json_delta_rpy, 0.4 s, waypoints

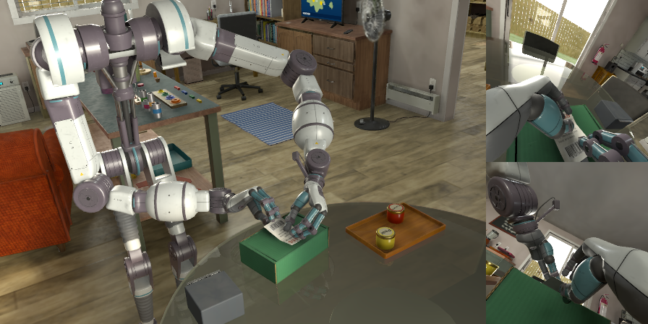R 560 251 108, 92 18 -36, 35 6 93, 17, tips 22 37 153, 30 75 155, 6 75 154. L 634 275 102, 5 -82 -57, -100 -6 -1, 11, tips 21 -41 153, 30 -75 154, 6 -71 153. Camera 1587 -345 881, -81 40 -43, 48 88 -8

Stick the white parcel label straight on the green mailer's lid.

{"right": {"position": {"x": -1.9, "y": 0.3, "z": 0.5}, "rotation": {"roll": 0.0, "pitch": 0.1, "yaw": 0.1}, "grip": 0.13, "thumb": {"thumb_x": -2.0, "thumb_y": 2.0, "thumb_z": -0.2}, "index": {"index_x": 0.0, "index_y": 0.1, "index_z": 0.0}, "middle": {"middle_x": 0.0, "middle_y": -0.2, "middle_z": 0.1}}, "left": {"position": {"x": 0.2, "y": 1.3, "z": -4.8}, "rotation": {"roll": 0.3, "pitch": 0.2, "yaw": 0.1}, "grip": 0.14, "thumb": {"thumb_x": 0.5, "thumb_y": -0.1, "thumb_z": 0.7}, "index": {"index_x": 0.0, "index_y": -0.2, "index_z": 0.6}, "middle": {"middle_x": -1.3, "middle_y": -11.0, "middle_z": 5.1}}}
